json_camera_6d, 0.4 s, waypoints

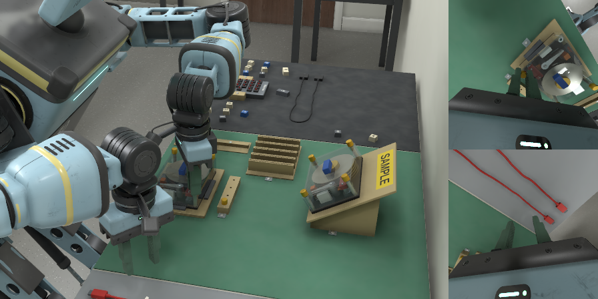R -140 187 1040, 1 86 51, -81 30 -50, 39. L -60 74 1250, 0 86 52, -29 -49 82, 12. Base. Camera 765, 0 -86 -51
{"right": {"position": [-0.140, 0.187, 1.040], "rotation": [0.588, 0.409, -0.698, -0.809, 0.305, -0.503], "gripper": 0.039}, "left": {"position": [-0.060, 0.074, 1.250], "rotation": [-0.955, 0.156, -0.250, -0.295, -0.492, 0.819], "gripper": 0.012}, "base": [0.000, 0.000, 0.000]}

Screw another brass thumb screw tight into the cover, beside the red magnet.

{"right": {"position": [-0.140, 0.187, 1.040], "rotation": [0.588, 0.409, -0.698, -0.809, 0.305, -0.503], "gripper": 0.039}, "left": {"position": [-0.061, 0.074, 1.249], "rotation": [-0.816, -0.291, 0.499, 0.577, -0.424, 0.698], "gripper": 0.000}, "base": [0.000, 0.000, 0.000]}
